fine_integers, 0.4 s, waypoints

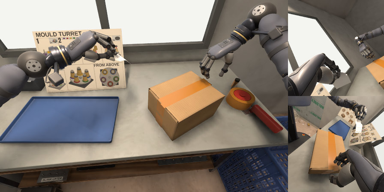R 591 -251 962, -10 -8 -99, -12 99 -7, 40, tips 15 19 124, 21 74 126, 4 75 125, -12 75 122, -27 77 109. L 559 142 1059, 52 -63 -58, -36 45 -82, 0, tips 15 -41 124, 22 -51 126, 5 -53 124, -13 -49 120, -28 -50 109. Base. Head 4 46. Camera 131 5 1293, 70 4 -72, 6 -100 0
59129,-25120,96163,1768,-30320,1158,4043,1520,1905,12419,2089,7432,12566,391,7466,12527,-1243,7462,12166,-2749,7676,10950,55872,14231,105880,-8483,23940,-12345,0,1516,-4106,12383,2194,-5125,12550,464,-5339,12388,-1251,-4948,12032,-2761,-4991,10913,0,0,0,617,7999

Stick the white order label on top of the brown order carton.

59117,-25120,96151,1767,-30317,1147,4055,1532,1882,12420,2087,7437,12564,389,7459,12531,-1246,7449,12167,-2742,7660,10950,55571,5000,105832,-6994,24860,-12813,0,1718,-4609,12198,2091,-4644,12362,470,-5188,12311,-1252,-5101,12133,-2764,-4985,10913,0,0,0,612,7996
